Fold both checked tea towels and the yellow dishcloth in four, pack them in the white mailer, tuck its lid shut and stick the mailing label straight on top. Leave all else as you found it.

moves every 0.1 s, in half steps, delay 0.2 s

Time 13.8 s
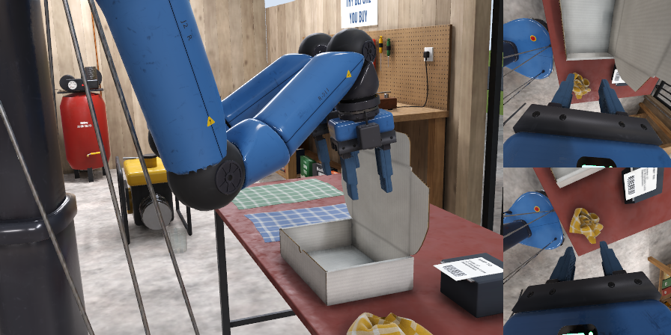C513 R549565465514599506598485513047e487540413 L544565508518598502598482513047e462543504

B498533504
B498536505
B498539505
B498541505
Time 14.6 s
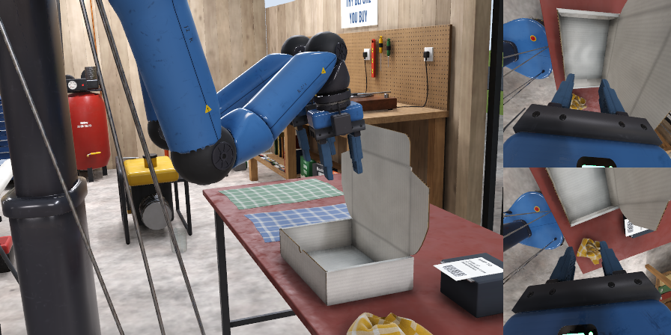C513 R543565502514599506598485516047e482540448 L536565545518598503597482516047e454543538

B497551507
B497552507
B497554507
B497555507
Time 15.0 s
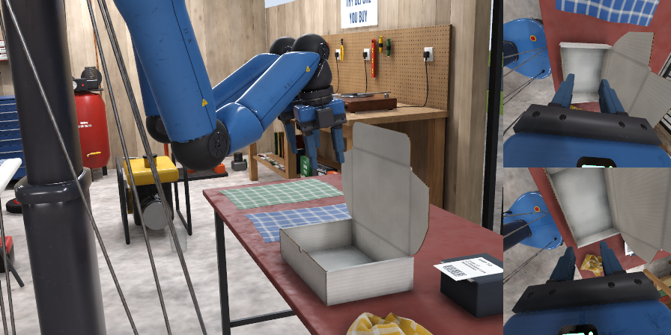C513 R537565526514599506597485518047e478540471 L530565569518598503597482518047e448543560

B497556508
B497557508
B496558508
B496558508
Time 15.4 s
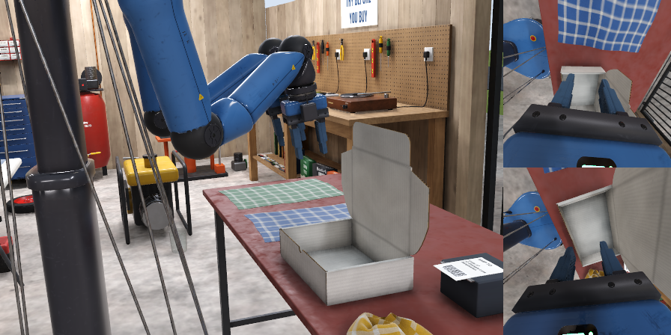C513 R532565550513599507597485520047e475540490 L523565593518598503596482520047e443543579

B497558507
B497558507
B497558508
B497557508
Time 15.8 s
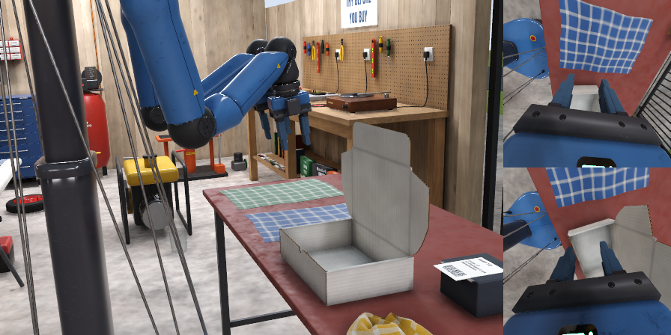C513 R525565577513599507596485522047e469540516 L515565620518598504596482522047e435543604

B497557507
B496557508
B496556508
B497554507
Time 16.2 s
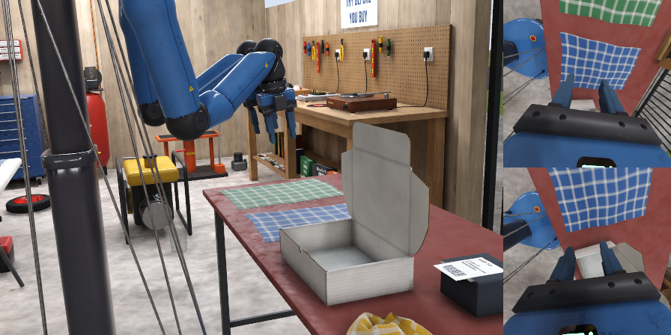C513 R518565604513599507596485524047e463540542 L507565647518598504595482524047e427543629

B497553507
B497552507
B497550507
B497548506
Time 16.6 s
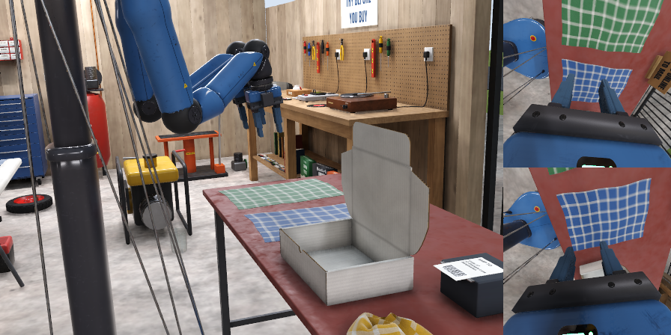C513 R510565630513599507595485526047e457540566 L498565672518598504595482526047e419543653

B497545506
B498544506
B498542506
B498539505
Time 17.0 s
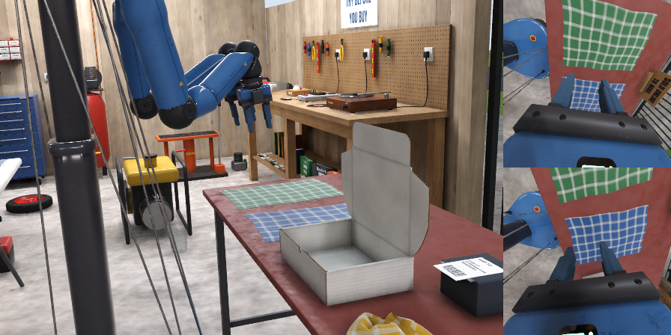C513 R502565652513599508595485528047e451540588 L490565694518598505594482528047e411543673

B498536505
B498534504
B498531504
B498529504
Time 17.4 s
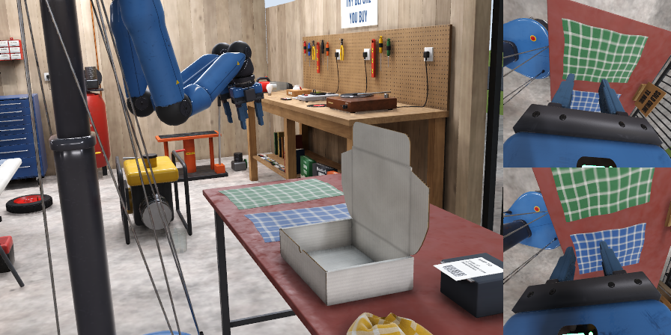C513 R496565672513599508594485530047e444540609 L483565713517598505594482530047e403543694

B499526503
B499522503
B499519503
B499516502
